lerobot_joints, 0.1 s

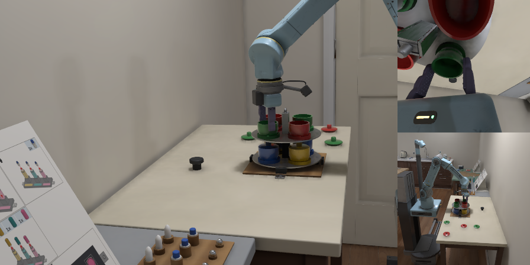R joints 29 21 21 113 -26 56 -47, 487 -94 983, 0 -1 -100, -50 87 0, 58. Torso joints 488. Base. Camera 265 1160 1287, 31 -92 -24, -95 -30 -6
{"j1.pos": 29.0, "j2.pos": 21.1, "j3.pos": 21.1, "j4.pos": 113.1, "j5.pos": -25.5, "j6.pos": 55.8, "j7.pos": -46.9, "grip.pos": 80, "t1.pos": 488.5, "forward.pos": 0.0, "left.pos": 0.0, "turn_left.pos": 0.0}

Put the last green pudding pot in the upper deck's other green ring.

{"j1.pos": 29.0, "j2.pos": 21.1, "j3.pos": 21.1, "j4.pos": 113.1, "j5.pos": -25.5, "j6.pos": 55.8, "j7.pos": -46.9, "grip.pos": 93, "t1.pos": 488.4, "forward.pos": 0.0, "left.pos": -0.1, "turn_left.pos": 0.0}
